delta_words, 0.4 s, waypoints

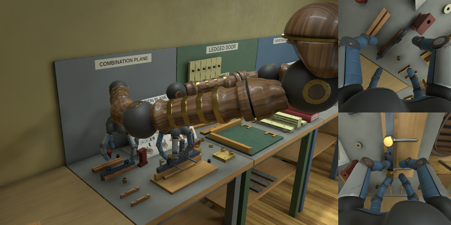R 30 616 1188, -1 100 0, -3 0 -100, 41, tips 0 -31 178, 31 0 179, 0 30 179, -38 10 180. L -203 613 1206, 0 100 0, 73 0 69, 129, tips 0 75 179, 74 0 179, 0 -74 179, -74 0 179. Base. Camera 728, 0 33 94, 100 -1 0

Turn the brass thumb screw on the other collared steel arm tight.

R left 31 down 1 away 21 cw 1 close 1t500501500i500500500m500500500r508488498 L right 1 away 1 tipaway 0 open 1t500500500i500500500m500500500r500500500 B500499498
